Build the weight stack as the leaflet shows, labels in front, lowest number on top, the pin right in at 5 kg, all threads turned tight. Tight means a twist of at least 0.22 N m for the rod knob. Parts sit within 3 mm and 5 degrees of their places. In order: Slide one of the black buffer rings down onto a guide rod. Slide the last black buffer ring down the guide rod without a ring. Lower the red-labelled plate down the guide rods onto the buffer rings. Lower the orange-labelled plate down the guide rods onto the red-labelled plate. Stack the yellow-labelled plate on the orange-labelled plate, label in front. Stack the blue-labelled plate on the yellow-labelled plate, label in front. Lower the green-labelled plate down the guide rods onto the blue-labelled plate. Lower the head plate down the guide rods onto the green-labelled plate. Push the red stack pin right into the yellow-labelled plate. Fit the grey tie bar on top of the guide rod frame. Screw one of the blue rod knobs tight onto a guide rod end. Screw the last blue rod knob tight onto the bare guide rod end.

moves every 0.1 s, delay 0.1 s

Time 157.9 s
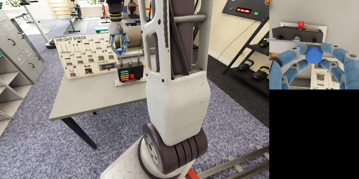C546 R480568399500600500412500452026t518479646i518521646m482521647r482479646e513477315 E459546

R500500500499438500500i500496500m500495500
R500500500500438501500t500504500i500495500m500495500r500504500
R500500499500444501500t500504500i500496500r500504500
R500500500500467500500t500503499i500495499m500495498r500504499
R500500500500496500500t500506498i500490496m500490496r500509497
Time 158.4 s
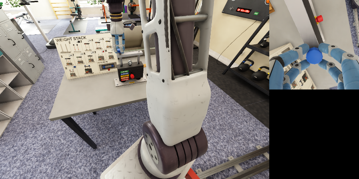C546 R480568399500600500502500400016t518484646i518516647m482515647r482484646e513477315 E459546

R500500500500527500500t500509496i500485493m500485493r500514494
R500500500500550500500t500507497i500488495m500488495r500510496
R500499501500560499500t500505498i500493497m500492497r500506497
R500499501501562499500t500505498i500492497m500491497r500507497
R500499501501562499500t500506497i500490496m500489496r500509496
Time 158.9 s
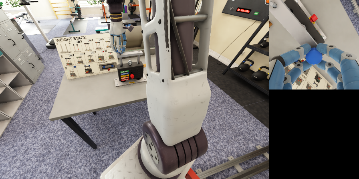C546 R480568399500600500455500411010t519487645i518513645m482512645r482488645e513477315 E459546

R500499501500562500500t500508497i500488495m500487495r500511496
R500499501500562500500
R500499501500562499500m500488495
R500499500501562499500t499507497r500511495
R501499500501562499500m500489495
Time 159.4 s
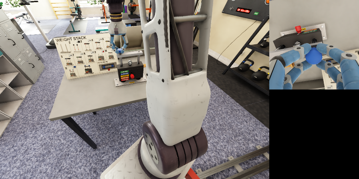C546 R480568399500600500400500501009t519487645i518512645m482511645r482488645e513477315 E459546

R501499500500562500500
R501500500500563500500
R501500500500563500500
R500499500501562499500
R500499500500562499500
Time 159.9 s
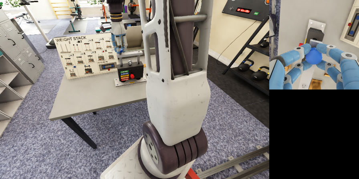C546 R480568399500600500458500591009t519487645i518512645m482511645r482488645e513477315 E459546

R500499500500562499500
R500499500501562500500
R500499499501562499500
R500499499500562499500
R500500500500562500500
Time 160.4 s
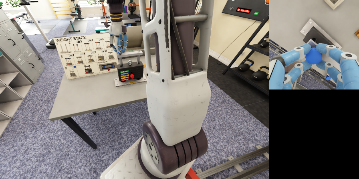C546 R480568399500600500563500578009t519487645i518512645m482511645r482488645e513477315 E459546

R500500500501562500500
R500499500501562499500
R499499500500562499500
R499500500500562499500t500505498i500492497m500492497r500508497
R499500500500562500500t500501499i500498499m500498499r500502499
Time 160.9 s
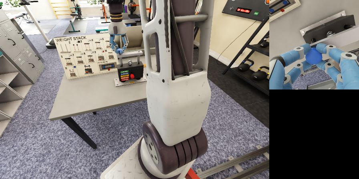C546 R480568399500600500598500478009t519487645i518512645m482511645r482488645e513477315 E459546

R500499500500557500500t500499500i500501500m500501500r500499500
R500500500500535500500
R500500500500513499500t500499500r500499500
Rt500499500i500501500m500501500r500499500
Rt500496500i500503500m500503500r500496500
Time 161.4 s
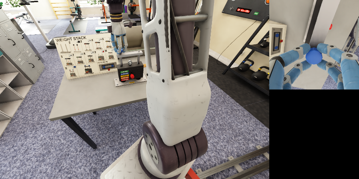C546 R480568399500600500556500417012t519486645i518514645m482513646r482487645e513477315 E459546

Rt500496500i500504500m500504500r500495500
R500500500500489500500t500496500i500504500
R500500500500465501500t499500500r500498500
R500500500500446501500t500500501i500502500m500503500r500499500
R501500500500439500500t500499501i500502501m500503501r500498501
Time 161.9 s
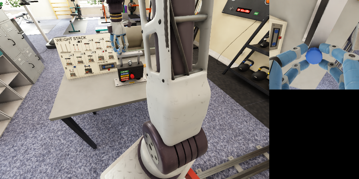C546 R480568399500600500572500431021t519481645i518518646m482517646r482482645e513477315 E459546

R500500500500438500500t500498501i500502501m500503501
R500500500499437501500
R500500500499437501500r500499501
R501500500500438500500t500499500i500501500m500501500
R500500500500438500500r500499500
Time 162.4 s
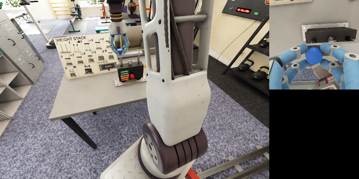C546 R480568399500600500594500535024t518480646i518520646m482520647r482480646e513477315 E459546

R500500501499438501500
R500500501499438501500
R500500500500438501500
R500500500500437501500
R500500500500437500500
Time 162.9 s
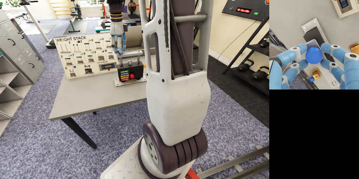C546 R480568399500600500510500599026t518479646i518521646m482521647r482479646e513477315 E459546

R500500501500438500500
R499500500499438500500
R500500500499438500500
R500500500499437501500
R500500500500437501500
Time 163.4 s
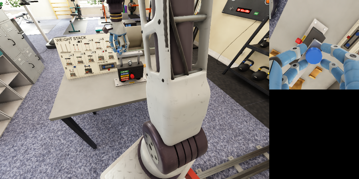C546 R480568399500600500415500552026t518479646i518521646m482521647r482479646e513477315 E459546

R499500500500438501500
R499500500500438500500
R500500500500438500500
R500500500500437500500t500503500i500497500m500497500r500502500
R500500499499437500500t500505500i500495500m500495500r500504500
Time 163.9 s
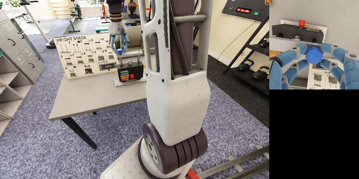C546 R480568399500600500416500446026t518479646i518521646m482521647r482479646e513477315 E459546

R500500500499438500500m500495500
R500500500500438501500t500504500i500495500m500495500r500504500
R500500500500450501500t500501500i500499500m500499500r500501500
R500500499500475500500t500504498i500493497m500494497r500506498
R500500500500506500500t500508497i500488495m500488495r500511496
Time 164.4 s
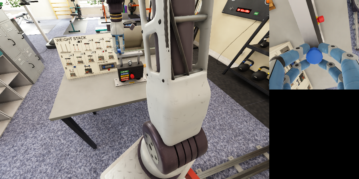C546 R480568399500600500506500400015t519485646i518516647m482515647r482484646e513477315 E459546

R500500500500535500500t500507497i500489496m500490496
R500500501500554499500t500507498r500507498
R500500501500561499500i500491497r500507498
R500500501501562499500t500507497i500489496m500490496r500509496
R500500501501563500500t499508497i500487495m500488496r500510496
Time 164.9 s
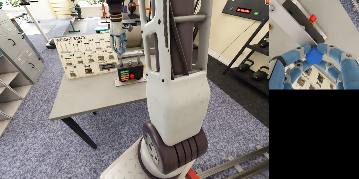C546 R480569399500600500449500414010t519487646i518513645m482512645r482488645e513477315 E459546

R500500500500562500500t499509496m500488495r500511495
R500500501500562500500
R500500501500562499500
R500500501500562499500m500489496
R500500500501562499500
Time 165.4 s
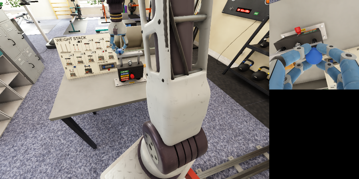C546 R480569399500600500400500508009t519487645i518512645m482511645r482488645e513477316 E459546

R501500500501562499500
R501500500501562500500
R501500500500562500500
R500500500500562500500
R500500500500562499500
